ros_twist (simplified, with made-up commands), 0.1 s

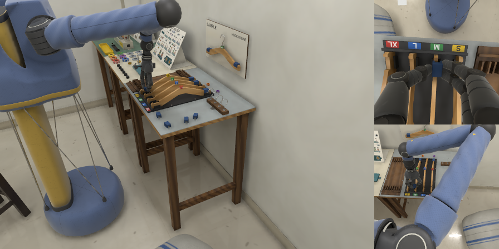R 549 -84 900, -11 -1 -99, -3 100 0, 18, tips 0 -20 176, 15 21 178, -15 21 178. Base. Camera 152 -1672 1651, 32 78 -54, 91 -40 -4

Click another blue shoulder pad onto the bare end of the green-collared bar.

twist: {linear: {x: 0.000, y: -0.015, z: -0.025}, angular: {x: 0.00, y: 0.00, z: 0.00}}
gripper: {position: 0.003}
thumb: {thumb_x: 0.000, thumb_y: 0.000, thumb_z: 0.000}
index: {index_x: 0.000, index_y: 0.000, index_z: 0.000}
middle: {middle_x: 0.000, middle_y: 0.000, middle_z: 0.000}
cmd_vel: {linear: {x: 0.000, y: 0.000}, angular: {z: 0.00}}
